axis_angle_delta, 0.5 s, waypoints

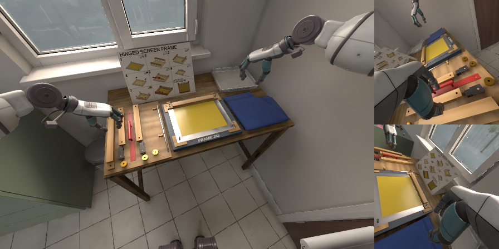R 728 -400 224, -1 0 -100, 68 74 -1, 50, tips 22 23 153, 30 93 155, 6 93 154. L 609 294 108, 1 0 -100, -32 95 -1, 39, tips 21 -29 153, 30 -88 155, 5 -88 154. Base. Head -8 54. Camera 185 -10 640, 59 -8 -80, -13 -99 0

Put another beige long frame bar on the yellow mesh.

right position: 0.0 0.0 0.0; gripper: 5.0; index: 0.0 0.0 0.0; middle: 0.0 0.1 0.0
left position: -1.5 3.5 -3.6; rotation: 0.03 0.07 -1.00 9.4; gripper: 3.9; thumb: 0.0 0.0 0.0; index: 0.0 0.0 0.0; middle: 0.0 0.0 0.0
base: 0.0 0.0 0.0
head: 0.1 0.0
